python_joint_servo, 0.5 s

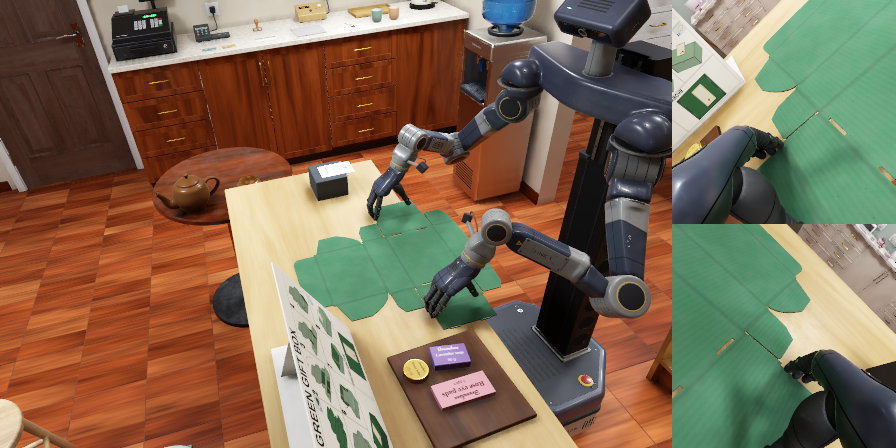R joints 60 44 -68 107 35 -92 23, 471 -251 24, -16 0 -99, 99 1 -16, 96, tips 15 -12 123, 21 106 124, 4 106 125, -13 107 122, -28 104 102. L joints 45 50 -69 101 37 -88 28, 503 169 24, -16 3 -99, -97 16 16, 96, tips 15 12 123, 21 -106 124, 4 -105 125, -13 -107 122, -28 -104 102. Torso joints 556. Base. Camera 1007 895 914, -23 -77 -60, -94 34 -7
right.servo_j([1.049, 0.767, -1.181, 1.873, 0.609, -1.610, 0.397])
right.gripper.move(0.096)
right.move_thumb(0.015, -0.012, 0.123)
right.move_index(0.021, 0.106, 0.124)
right.move_middle(0.004, 0.106, 0.125)
right.move_ring(-0.013, 0.107, 0.122)
right.move_little(-0.028, 0.104, 0.102)
left.servo_j([0.789, 0.879, -1.211, 1.758, 0.654, -1.539, 0.491])
left.gripper.move(0.096)
left.move_thumb(0.015, 0.012, 0.123)
left.move_index(0.021, -0.106, 0.124)
left.move_middle(0.004, -0.105, 0.125)
left.move_ring(-0.013, -0.107, 0.122)
left.move_little(-0.028, -0.104, 0.102)
torso.move(0.556)
base.move(0.000, 0.000, 0.000)

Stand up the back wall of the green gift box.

right.servo_j([1.013, 0.839, -1.134, 1.877, 0.677, -1.670, 0.428])
right.gripper.move(0.077)
right.move_thumb(0.015, 0.001, 0.124)
right.move_index(0.021, 0.093, 0.125)
right.move_middle(0.004, 0.096, 0.125)
right.move_ring(-0.013, 0.094, 0.122)
right.move_little(-0.028, 0.095, 0.107)
left.servo_j([0.756, 0.926, -1.167, 1.766, 0.705, -1.594, 0.498])
left.move_middle(0.004, -0.104, 0.126)
